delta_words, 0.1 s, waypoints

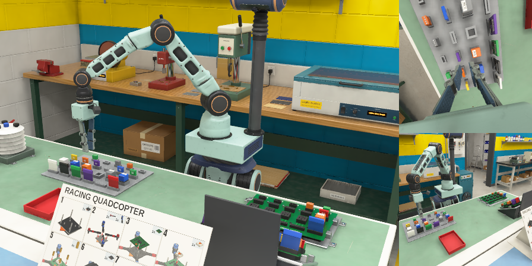R -441 632 1698, 1 100 0, -48 1 -88, 23. Base. Camera 744, 1 32 95, 100 -2 0

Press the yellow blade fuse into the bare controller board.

R left 42 away 32 cw 1 tipleft 1 B500500500
